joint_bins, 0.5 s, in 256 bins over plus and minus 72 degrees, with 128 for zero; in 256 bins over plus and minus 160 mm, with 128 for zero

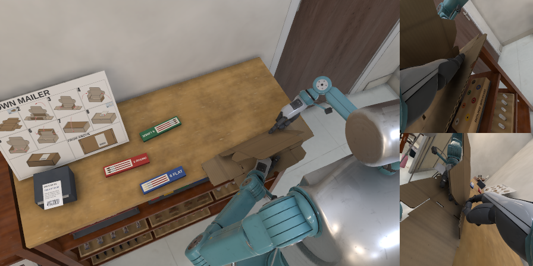R joints 31 16 -19 80 74 -85 -75, 452 -96 828, -2 28 -96, -5 96 28, 0, tips 33 78 95, 29 111 121, 5 40 64. L joints 13 37 -63 112 -7 -30 36, 339 36 756, 23 -23 -94, -66 68 -33, 30, tips 56 -104 74, 27 -143 97, 4 -154 102. Torso joints 326. Base. Camera -40 516 1964, 45 -23 -87, -40 -91 3

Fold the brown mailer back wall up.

147 131 131 95 134 122 110 0 128 128 127 130 127 128 128 128 128 128 128 128 128 128 128 128 39 128 128 128 128 128 128 128 128 129 128 128 128 128
